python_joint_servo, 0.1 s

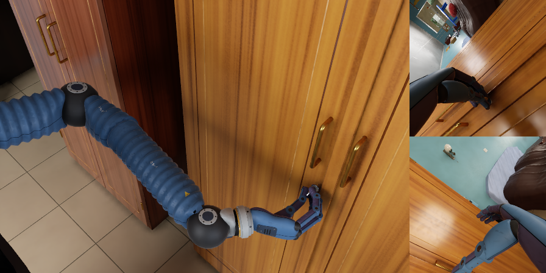R joints -38 48 83 130 75 -37 106, 432 -696 1136, 87 49 9, 50 -86 -11, 116, tips 15 -27 139, 23 111 142, 6 111 142, -11 111 137. L joints 88 -3 -92 94 -12 -60 1, 742 -400 909, 100 -1 0, 1 100 1, 5, tips 15 -28 144, 24 -48 143, 6 -48 142, -10 -45 138. Torso joints 220. Camera 214 -614 1689, 48 48 -74, 69 -72 -2
right.servo_j([-0.659, 0.843, 1.447, 2.275, 1.303, -0.652, 1.844])
right.gripper.move(0.116)
right.move_thumb(0.015, -0.027, 0.139)
right.move_index(0.023, 0.111, 0.142)
right.move_middle(0.006, 0.111, 0.142)
right.move_ring(-0.011, 0.111, 0.137)
left.servo_j([1.530, -0.049, -1.608, 1.637, -0.217, -1.039, 0.013])
left.gripper.move(0.005)
left.move_thumb(0.015, -0.028, 0.144)
left.move_index(0.024, -0.048, 0.143)
left.move_middle(0.006, -0.048, 0.142)
left.move_ring(-0.010, -0.045, 0.138)
torso.move(0.220)

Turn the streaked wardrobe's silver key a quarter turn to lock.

left.servo_j([1.520, -0.047, -1.603, 1.637, -0.238, -1.037, 0.028])
left.gripper.move(0.000)
left.move_thumb(0.017, -0.058, 0.140)
left.move_index(0.021, -0.037, 0.136)
left.move_middle(0.005, -0.040, 0.138)
left.move_ring(-0.010, -0.043, 0.138)
